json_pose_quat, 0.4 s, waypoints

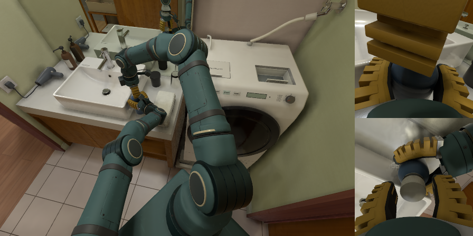R 654 -307 784, 2 1 -100, -95 33 -1, 51. L 660 -306 725, 99 0 -10, 0 -100 1, 57. Camera 62 -50 1403, 41 -40 -82, -69 -72 0
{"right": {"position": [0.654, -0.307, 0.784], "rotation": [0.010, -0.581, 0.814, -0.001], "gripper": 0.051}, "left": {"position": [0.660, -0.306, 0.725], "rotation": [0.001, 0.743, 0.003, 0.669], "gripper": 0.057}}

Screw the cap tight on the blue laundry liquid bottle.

{"right": {"position": [0.654, -0.307, 0.783], "rotation": [-0.002, -0.845, 0.535, -0.001], "gripper": 0.050}, "left": {"rotation": [0.000, 0.743, 0.003, 0.669], "gripper": 0.039}}
